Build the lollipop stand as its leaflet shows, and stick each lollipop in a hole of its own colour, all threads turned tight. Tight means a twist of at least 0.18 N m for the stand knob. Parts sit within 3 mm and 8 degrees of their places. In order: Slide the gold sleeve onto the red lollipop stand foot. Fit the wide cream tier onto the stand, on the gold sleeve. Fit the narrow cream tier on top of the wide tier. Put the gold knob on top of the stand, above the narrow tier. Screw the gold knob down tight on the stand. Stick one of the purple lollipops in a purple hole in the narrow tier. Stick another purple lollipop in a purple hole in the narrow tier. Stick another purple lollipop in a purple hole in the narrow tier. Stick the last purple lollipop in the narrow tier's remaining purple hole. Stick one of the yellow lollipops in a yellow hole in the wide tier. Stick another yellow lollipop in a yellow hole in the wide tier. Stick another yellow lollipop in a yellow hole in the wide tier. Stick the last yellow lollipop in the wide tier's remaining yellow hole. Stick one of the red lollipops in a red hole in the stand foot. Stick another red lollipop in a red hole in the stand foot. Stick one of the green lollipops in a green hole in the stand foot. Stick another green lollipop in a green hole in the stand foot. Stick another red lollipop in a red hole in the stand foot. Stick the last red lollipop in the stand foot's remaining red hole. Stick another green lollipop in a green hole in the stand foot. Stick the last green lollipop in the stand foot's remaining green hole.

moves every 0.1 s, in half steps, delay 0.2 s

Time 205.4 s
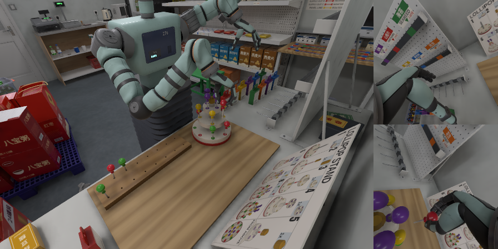C537 R538582402496600492593501464019t513523604i518554605m504554605e460580400 L563551454500600500404500528081t513510603i518411604m503410605e574500528

R527542583499518497500e529468502
R503554582501516498500e518478501
R479564575503514499500e504502505
R464566565503512499500e492530518
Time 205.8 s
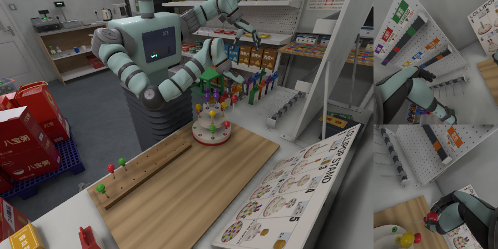C537 R547590419496600492587500451019t513523604i518554605m504554605e468572401 L563551455500600500404500528081t513510603i518411604m503410605e574500528

R459556548500510500500e484538521
R464544533500506500500
R478524515
hold
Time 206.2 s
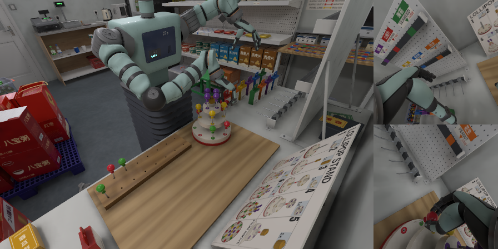C537 R541604432495600492583499444019t513523604i518554605m504554605e465579405 L563551455500600500404500528081t513510603i518411604m503410605e574500528

hold
hold
hold
hold
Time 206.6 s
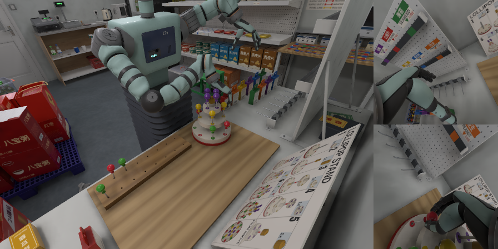C537 R539606433495600493582500443019t513523604i518554605m504554605e464580405 L563551454500600500404500528081t513510603i518411604m503410605e574500528

R496496500500502500500
hold
hold
R496504498
R495510497
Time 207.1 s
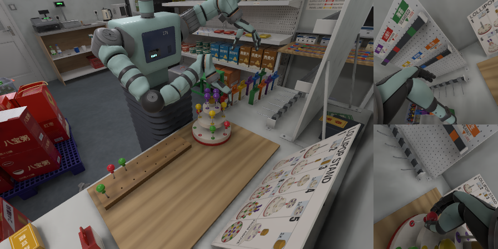C537 R539606433495600493582500443019t513523604i518554605m504554605e464580405 L563551455500600500404500528081t513510603i518411604m503410605e574500528

R495514497
R496516500
R497510501
R497502501
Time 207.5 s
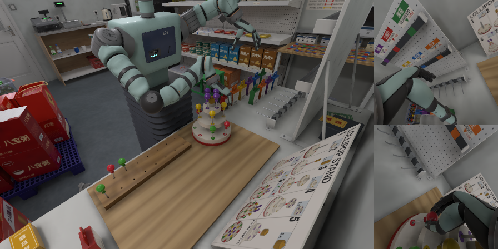C537 R539609433495600493582500443019t513523604i518554605m504554605e463581405 L563551455500600500404500528081t513510603i518411604m503410605e574500528

hold
hold
R497504501t499508498i500496499m500495498
R497510501t500503500i500499500m500498500
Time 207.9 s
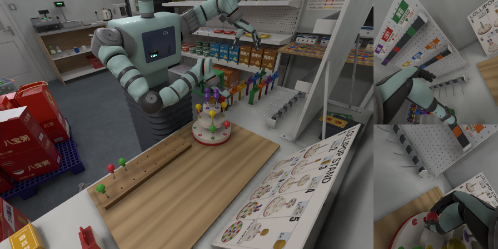C537 R539610433495600493582500443019t513523604i518554605m504554605e463582405 L563551455500600500404500528081t513510603i518411604m503410605e574500528

R497508501t500499500i500501500m500501500
R498506499t500499500i500502500m500502500
Rt500499500i500502500m500502500
Rt500498500i500503500m500503500
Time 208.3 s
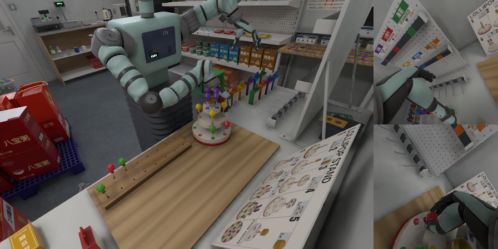C537 R539613433495600493582500443022t513521605i518555605m503555606e462582405 L563551455500600500404500528081t513510603i518411604m503410605e574500528

R497494501t500495500i500506500m500507500
R497488501t500492500i500508500m500509500
R496468503t500494500
R498448504500502500500
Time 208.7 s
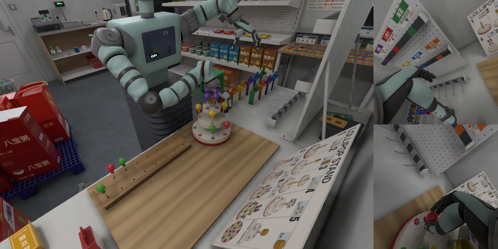C537 R539613433495600493582500443029t513518605i518560605m503560606e463582405 L563551455500600500404500528081t513510603i518411604m503410605e574500528

R496426503501506498500i500502500e524470493
R493408501503508499500e533436470
R485400490502508501500e528420461
R477400476501510498500e517410452
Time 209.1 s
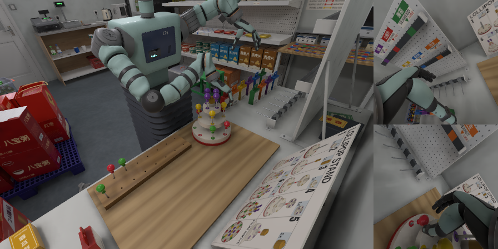C537 R538600433496600494580500440039t513513605i518565605m503566606e467575402 L563551455500600500404500528081t513510603i518411604m503410605e574500528

R468408459501512498500e498390433
R456420444503512499500e478386428
R445438433503514499500e450402429
R439456425503514499500e434434438
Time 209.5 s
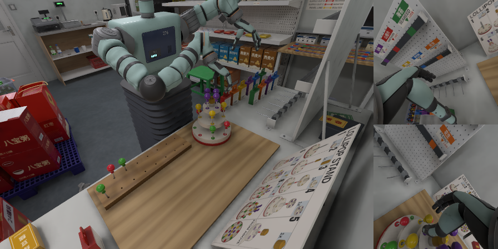C537 R533580427497600495576499435040t513513605i518566605m503566606e467553389 L563551455500600500404500528081t513510603i518411604m503410605e574500528

R433472419503514499500e420472447
R430486420503516499500e412494453
R427498421502516501500e407506462
R425508424502516501500e402516471
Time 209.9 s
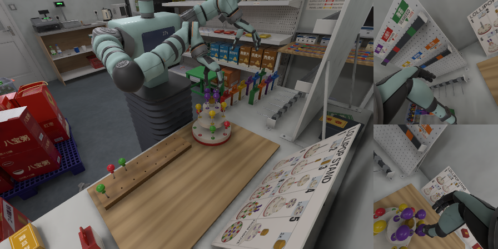C537 R520572410499600497568499427040t513513605i518566605m503566606e449544376 L563551455500600500404500528081t513510603i518411604m503410605e574500528

R423516428503516499500e397522480
R420520430501516498500e395526488
R418524434501516498500
R420528438501516498500e394526505
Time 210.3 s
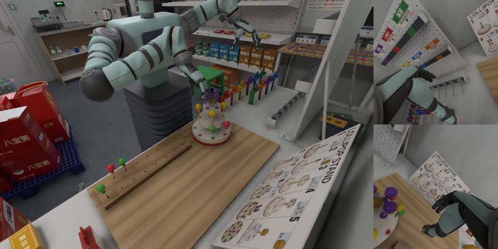C537 R504574393500600500559500419040t513513605i518566605m503566606e426549372 L563551454500600500404500528081t513510603i518411604m503410605e574500528

R421532440501516498500e395532517
R419534444501516498500e395526524
R416536449501514498500e397512530
R414536453501514498500
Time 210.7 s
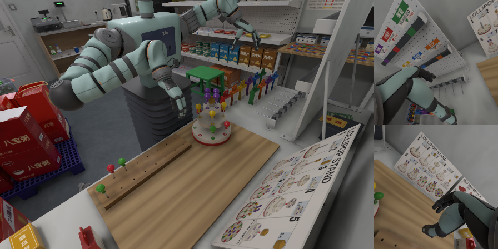C537 R486581379502600501549500413040t513513605i518566605m503566606e402555375 L563551454500600500404500528081t513510603i518411604m503410605e574500528

R415538455499514497500
R416540458499514497500
R414540462500514500500
R412542465500514500500e426464546
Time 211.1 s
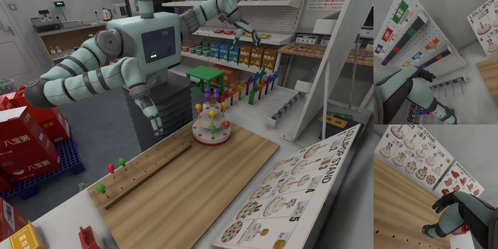C537 R467590369504600502540500408040t513513605i518566605m503566606e379551384 L563551454500600500404500528081t513510603i518411604m503410605e574500528

R413544468501514498500e432468549
R411544471499512497500e441466549
R408544476499510497500e447470551
R410544480500510500500e455490548
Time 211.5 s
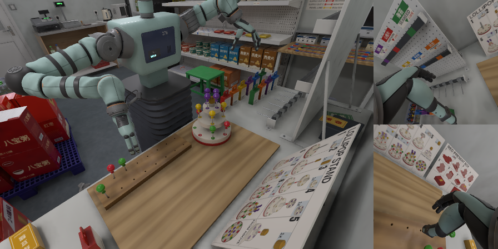C537 R448600360506600502530500405040t513513605i518566605m503566606e363543395 L563551454500600500404500528081t513510603i518411604m503410605e574500528

R424538488500508500500e461504545
R444530494500506500500
R469516499
R490504501
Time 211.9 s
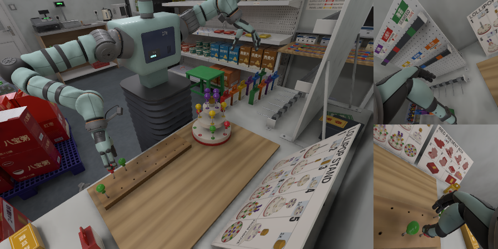C537 R429610356508600502524500403040t513513605i518566605m503566606e355542405 L563551454500600500404500528081t513510603i518411604m503410605e574500528

hold
hold
hold
R498496504
